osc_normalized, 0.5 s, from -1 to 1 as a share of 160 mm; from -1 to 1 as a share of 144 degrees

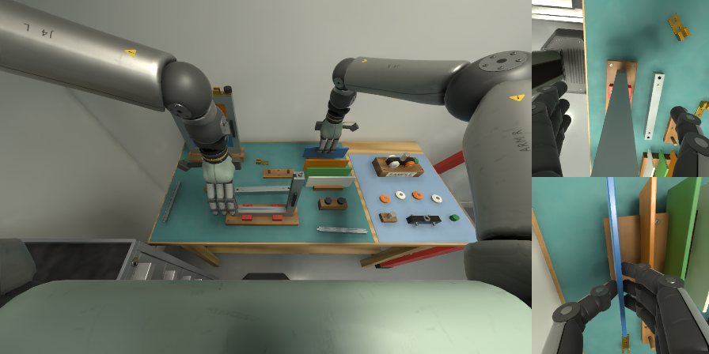R 655 -240 104, 0 1 -100, -100 1 0, 0, tips 0 -10 144, 23 8 147, 0 8 146, -23 8 146. L 399 114 196, -2 0 -100, 100 0 -2, 125, tips 0 72 145, 23 -70 147, 0 -70 147, -23 -70 147. Base. Head 0 55. Camera 130 0 647, 57 0 -82, 0 -100 0

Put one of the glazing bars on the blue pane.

[-0.399, 0.399, 0.626, 0.004, 0.009, 0.000, 1.00, 0.000, 0.000, 0.000, 0.000, 0.000, 0.000, 0.000, -0.001, -0.010, 0.000, 0.000, 0.000, 0.045, 0.170, 0.500, 0.000, -0.001, 0.042, -0.43, 0.000, -0.074, 0.003, 0.000, 0.111, 0.002, 0.000, 0.111, 0.002, 0.000, 0.111, 0.002, 0.000, 0.000, 0.000, 0.000, 0.000]
